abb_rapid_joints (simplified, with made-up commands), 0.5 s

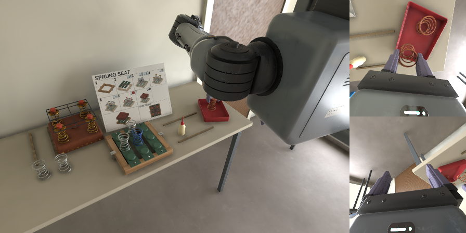R joints -41 8 -16 142 48 -77 -12, 251 -243 109, 34 0 -94, 33 94 12, 94. L joints 88 -3 -116 75 -62 -4 -16, 500 -51 125, 15 -2 -99, -10 -100 0, 46. Torso joints 637. Base. Camera -319 528 773, 71 -32 -62, -37 -93 5
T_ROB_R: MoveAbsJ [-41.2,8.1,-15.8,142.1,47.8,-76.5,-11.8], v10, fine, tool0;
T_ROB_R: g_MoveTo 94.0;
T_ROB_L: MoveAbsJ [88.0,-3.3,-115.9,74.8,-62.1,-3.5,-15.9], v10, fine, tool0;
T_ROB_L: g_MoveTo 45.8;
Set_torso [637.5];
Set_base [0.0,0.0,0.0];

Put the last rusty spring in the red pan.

T_ROB_R: MoveAbsJ [-41.2,8.6,-15.9,142.2,47.5,-76.7,-11.1], v10, fine, tool0;
T_ROB_L: MoveAbsJ [81.6,-9.7,-120.0,63.9,-57.0,-3.2,-22.7], v150, fine, tool0;
T_ROB_L: g_MoveTo 35.8;
Set_torso [636.6];
Set_base [0.2,0.1,0.0];
